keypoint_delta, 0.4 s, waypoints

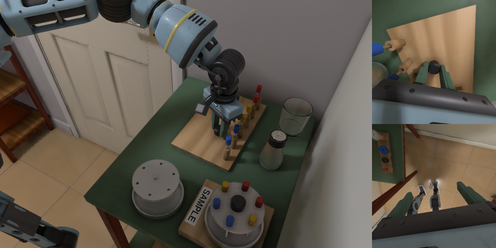R -198 709 75, 0 100 0, -10 0 -99, 110. L 89 590 540, -1 100 -1, -54 0 84, 28. Base. Camera 1474, -1 73 69, 100 1 0

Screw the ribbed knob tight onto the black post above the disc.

R500500500 L475462474513500470487500518 B500500500
